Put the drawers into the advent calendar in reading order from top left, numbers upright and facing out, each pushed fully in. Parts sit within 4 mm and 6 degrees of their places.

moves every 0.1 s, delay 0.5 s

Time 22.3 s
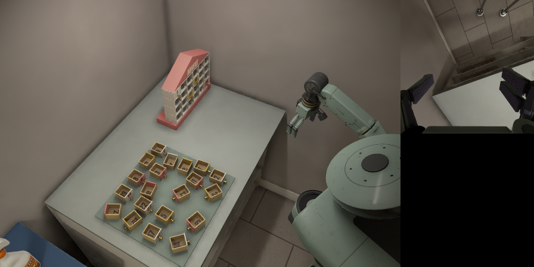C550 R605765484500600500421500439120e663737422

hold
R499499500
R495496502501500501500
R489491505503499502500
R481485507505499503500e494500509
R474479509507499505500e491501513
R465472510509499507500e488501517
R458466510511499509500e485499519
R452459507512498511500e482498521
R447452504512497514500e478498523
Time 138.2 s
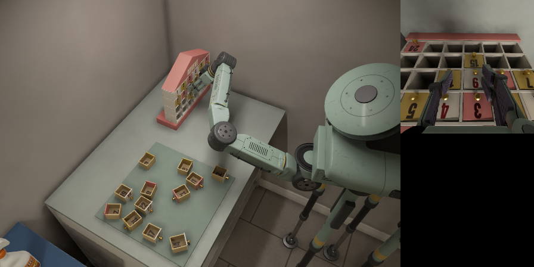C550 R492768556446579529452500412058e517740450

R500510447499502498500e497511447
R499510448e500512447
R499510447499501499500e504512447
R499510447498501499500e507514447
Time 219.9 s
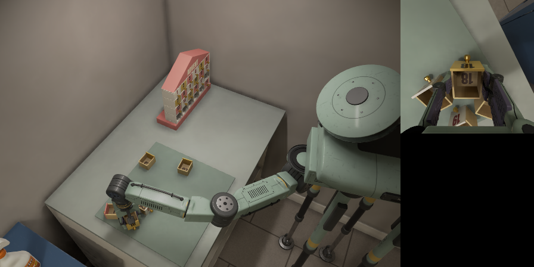C550 R427803396500600500410500456049e515756383

hold
R500500500
hold
hold
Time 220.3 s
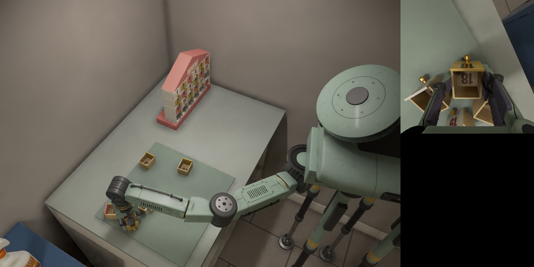C550 R426805396500600500410500456049e515757383

hold
hold
R501499498503500502500
R502498496508500504500
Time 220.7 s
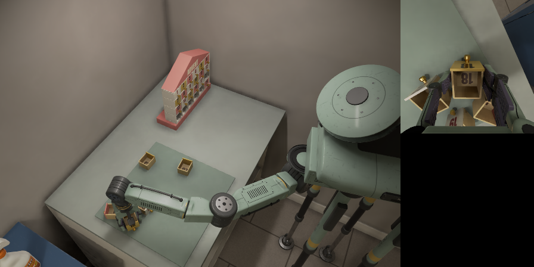C550 R426805396500600500410500456063e515757383

R503497494512500505500
R503496494514500507500
R503496493515500508500
R504496492516500508500e520512473
R503498493516500507500
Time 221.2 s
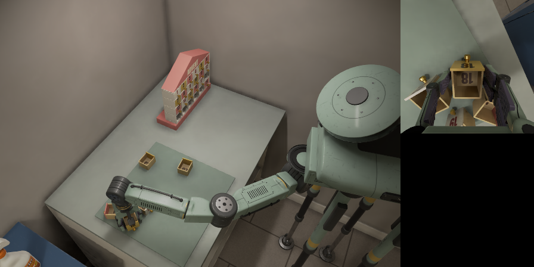C550 R426805396499600502410500456064e515758382

R503499492516500507500
R503501493516500508500
R504501492516500508500
R503501494513500506500
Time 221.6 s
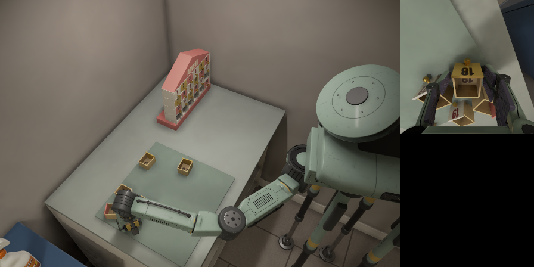C550 R428803393488596523410499456064e524763368

R502501495510500505500
hold
R501500499502500501500
hold
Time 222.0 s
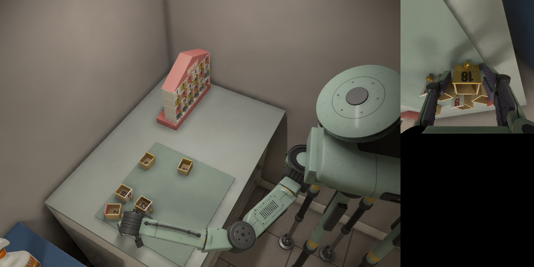C550 R429803391479588542410500456064e530769362

hold
R500501500500500500476
hold
R500500500
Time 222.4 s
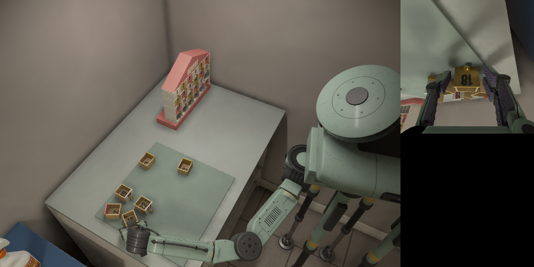C550 R430803388473579555410500456064e534776358

hold
hold
hold
hold
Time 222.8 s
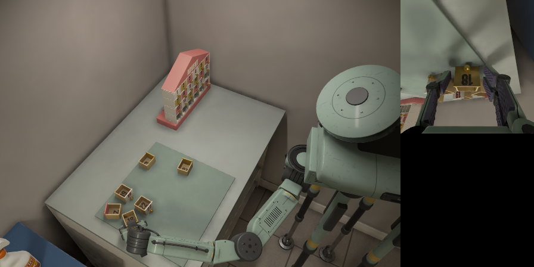C550 R430803388473579555410500456061e534777358

hold
R500498500
R500486500
R501471502e497483501
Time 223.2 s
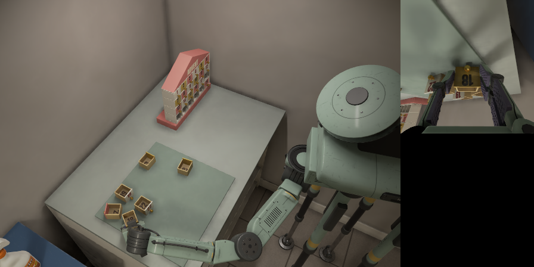C550 R430803388473579555410500456049e534776358

R506462512500499500500e502479497
R512462524500498500500
R519475537500497500500
R523488546501496499500e515502488
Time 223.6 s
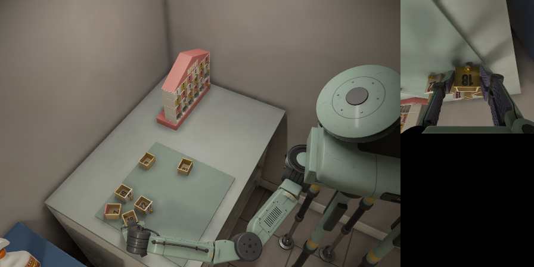C550 R430802388473579555410500456049e534775358

R525497550501496499500e514503489
R526499550501496500500e510502492
R526499550501496500500e508501494
R525498549501496500500
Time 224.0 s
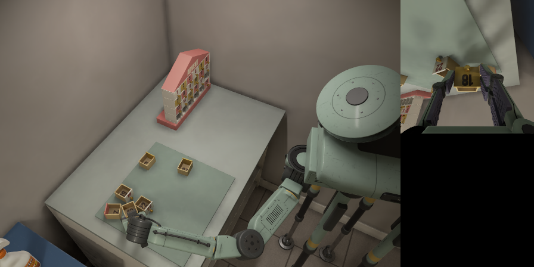C550 R433787395471579554411499454049e537769355

R525498551501496499500
R526499551500496499500e497494502
R525499550500496500500e496487503
R525499550501496500500e493485506
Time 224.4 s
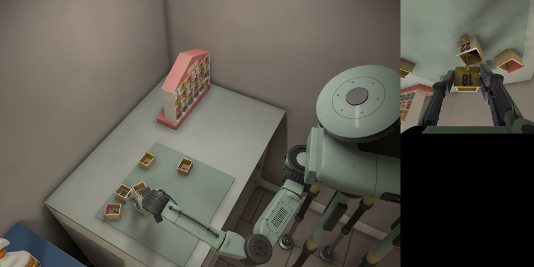C550 R443785414468579552414499448049e541770352

R525498550501496500500
R525498549500496500500
R526498551500495500500
R526499551500495500500e480480519
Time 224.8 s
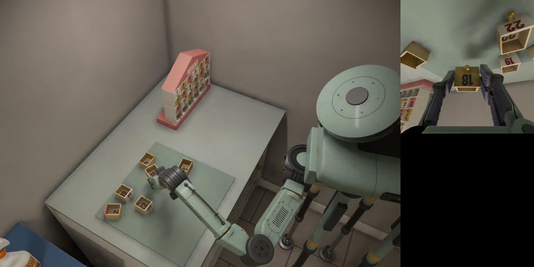C550 R454785435465579550418500443049e542768352

R526498551501496500500e479477523
R525498549501496500500e478477527
R525499550501496500500e476480532
R526498551500496500500e475478537
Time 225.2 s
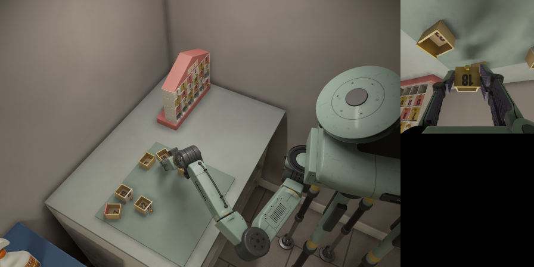C550 R466784459461579547422500437049e535760357

R526498551500495500500e475477544
R526498551500495500500e477476547
R526498550501496500500e480479550
R525498550501496500500e478491554
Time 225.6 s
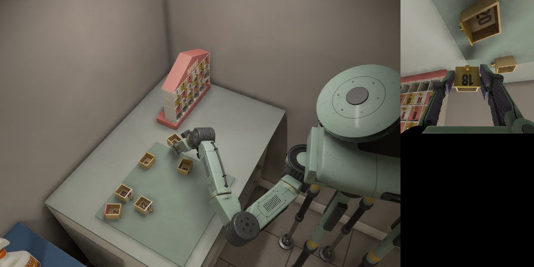C550 R476784477458579545426500432049e528752365

R525498550500495500500e477501559
R525499549500495500500e483497560
R526498550500496500500e487499561
R526497551500496500500e490504564
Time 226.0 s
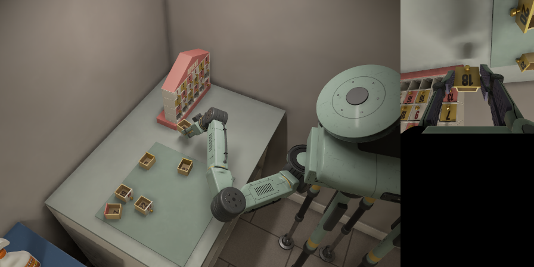C550 R487783499455579542431500427049e518743383

R526499550500496500500
R526499550501495500500
R526498550501495501500e509492561
R525497550501496501500e511502561
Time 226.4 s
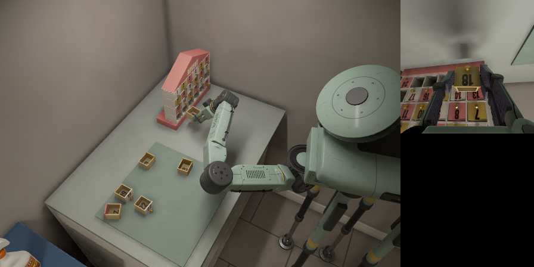C550 R498782520453579539437500423049e510740408

R525497550501496500500e513511562
R525500550500496500500e518509559
R523499551500496500500e524503556
R518498550501496501500e527501550
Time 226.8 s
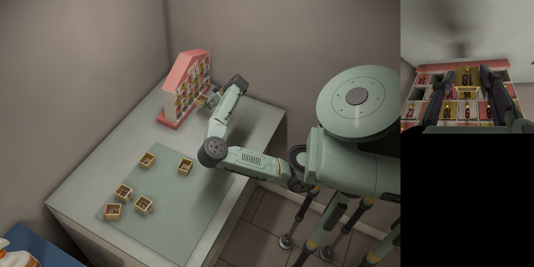C550 R510782544450579535443500418049e509739442

R507498543e523503538
R497499534501499500500e517504526
R494500518
hold
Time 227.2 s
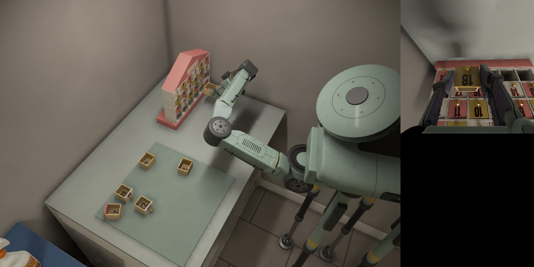C550 R521781566448580531448499414049e517742467

hold
hold
R493499503
R487499507
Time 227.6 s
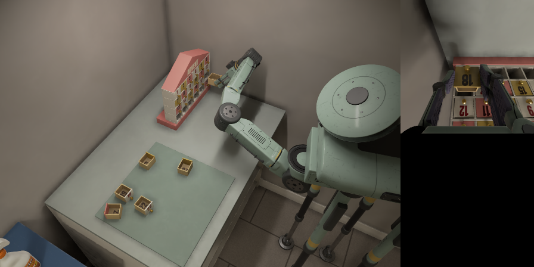C550 R524781581447579529452500413049e525743479

R483500509
R482501510
R481501510
R482502510
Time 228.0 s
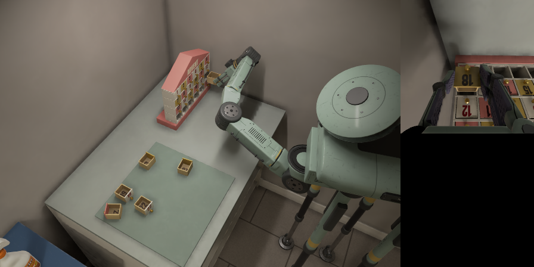C550 R523780583447579530451500413049e525743480

R489501506
R496500502
Re500496498
hold
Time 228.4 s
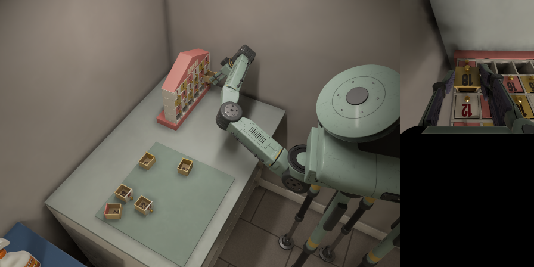C550 R516780587447579529451500413049e526745482

hold
hold
hold
R500500500500500500510
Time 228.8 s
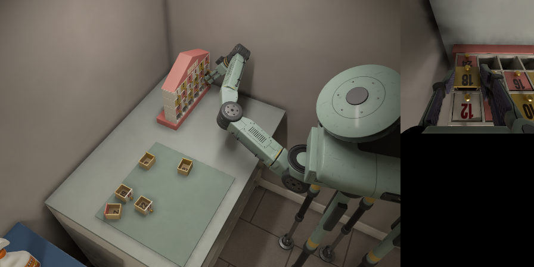C550 R512781589447579530451500413049e527745483

R500500500500500500509
hold
hold
R508500496
R520500489
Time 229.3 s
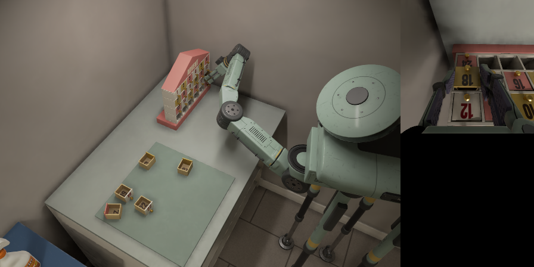C550 R512781589447579530451500413049e527745483

R524498492502500499500
R518497504505500497500
R505498513505500497500
R490499515
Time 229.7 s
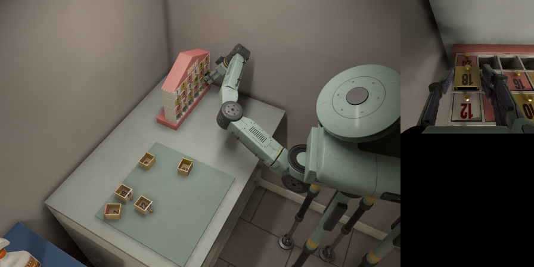C550 R512781589447579530451500413058e527745483

R482499513e505501506
R482500511e505500506
R488500507
R494500503
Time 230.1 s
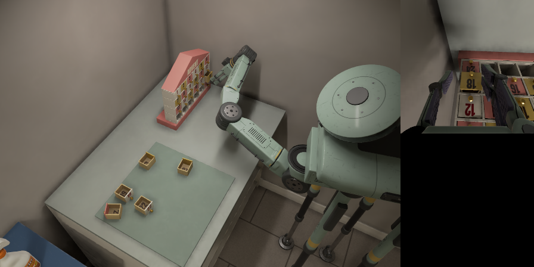C550 R520780589449579534451506413058e526745482

hold
hold
hold
R509501491501500500506
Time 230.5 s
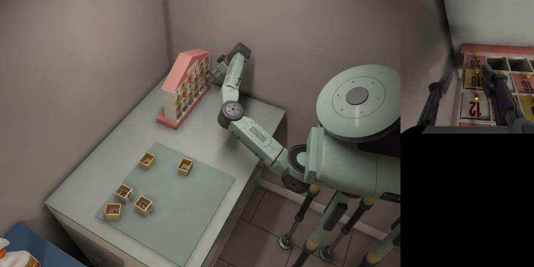C550 R514780593449579534451506413058e528746484

R517501480
R512501466
R499501456499500500500e476494462
R485503450e474494455
R477503450e475497452
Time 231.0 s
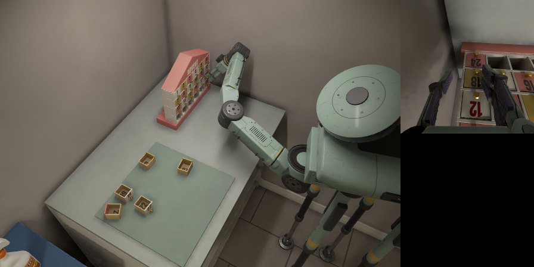C550 R513780593449579534451507413058e528746485

R472503451499500500500e477501451
R471503452e480503451
R471503451e483503449
R473503452498500500500e487503450
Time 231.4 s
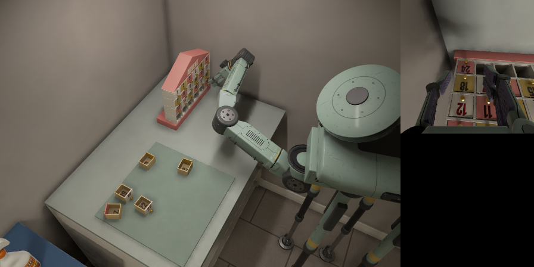C550 R517780581449579535451507413064e520745474

R473503452e491502451
R472503452e493505449
R472503453e496506450
R472503453499500500500e499507450
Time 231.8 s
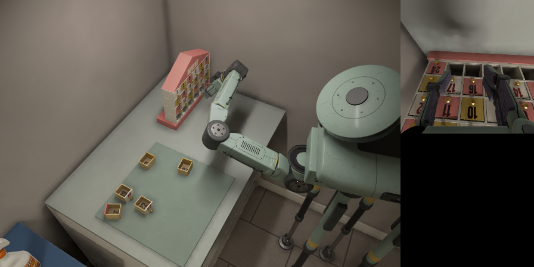C550 R506781560449578535451507413064e510745453

R472502453e502507451
R472503452e504510451
R473503453499500500500e507509453
R473503453e510508454
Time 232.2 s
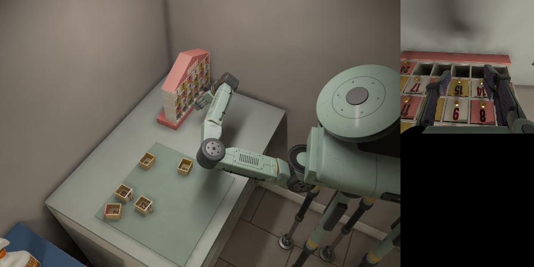C550 R493783538449579534451505413064e505747426

R472503453e512509457
R472503452499500500500
R472503452
R473502454499500501500e516511464
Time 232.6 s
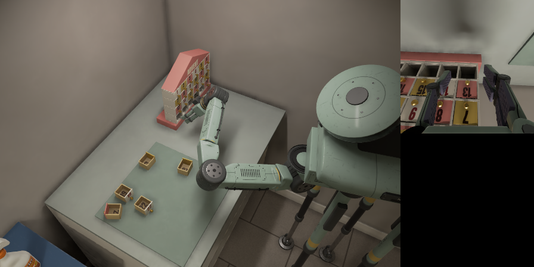C550 R481784518449579534450505413064e507751405

R473502453e518509465
R473503453e518509469
R472503452e518512471
R472503453499500500500e517511475
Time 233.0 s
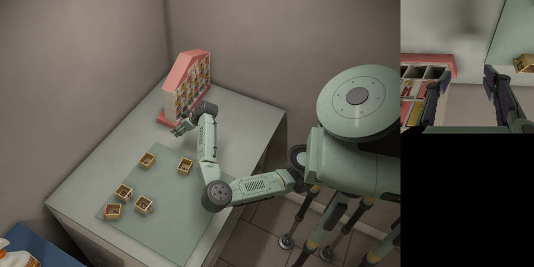C550 R471785500449579533450504413064e511754391

R473502454e517509477
R472503452e516509480
R472503452e515510482
R473503453499500501500e513508486
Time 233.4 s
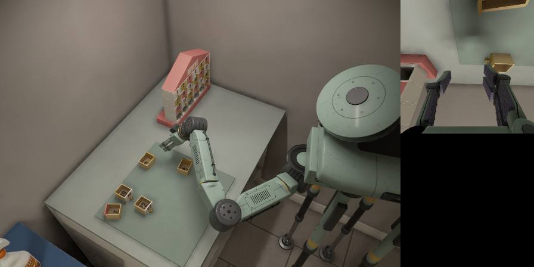C550 R459786480448579533450503414064e518759377

R473502453e511507488
R473502453e510507490
R473502453e507505493
R473505453e504507494
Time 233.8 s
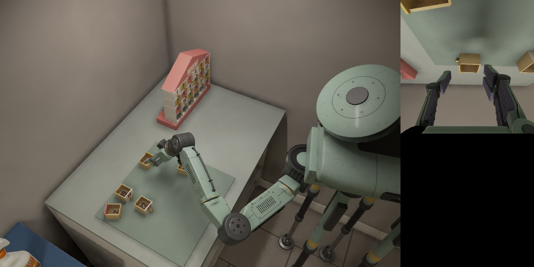C550 R447787460448579532450502414064e525763367

R477501462499500501500
R483502470
R490501483
hold
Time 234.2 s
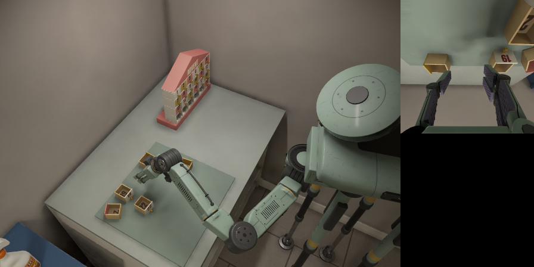C550 R435788440448579532449501414064e530767361

hold
hold
R500500500
hold
